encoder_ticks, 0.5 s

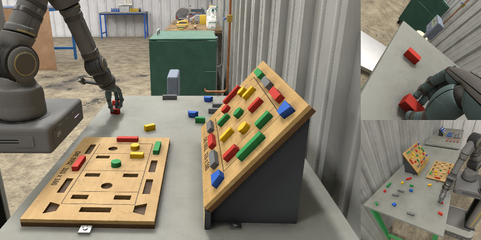R joints -59 23 -7 137 144 19 -156, 254 321 24, 0 0 -100, 38 92 0, 20, tips 13 22 104, 18 55 105, 4 54 105. Torso joints 592. Base. Camera 564 -933 433, -4 94 -34, 100 4 -1
1376,2307,1972,3604,3691,2267,272,20,13,22,104,18,55,105,4,54,105,592,0,0,2048

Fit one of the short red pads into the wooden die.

1414,2256,2004,3613,3623,2229,327,0,13,23,104,18,46,105,4,50,105,592,0,0,2048
